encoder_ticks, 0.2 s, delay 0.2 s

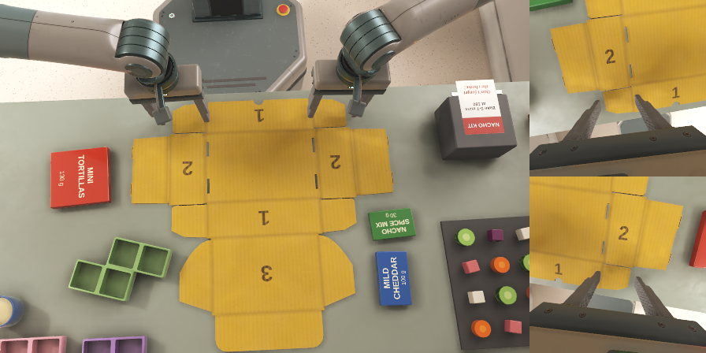R joints 97 29 -92 108 -84 85 -100, 558 -76 29, 0 7 -100, -2 -100 -7, 80. L joints 100 47 -97 111 98 -85 62, 563 231 29, 0 -7 -100, -2 -100 7, 80. Torso joints 530. Base. Camera 938 61 899, -27 2 -96, 6 100 1
3149,2378,1001,3279,1097,3020,910,80,3185,2588,949,3313,3166,1082,2755,80,530,0,0,2048

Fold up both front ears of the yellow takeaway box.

3124,2376,988,3276,1070,3003,908,80,3157,2588,942,3311,3139,1102,2752,80,529,0,0,2048
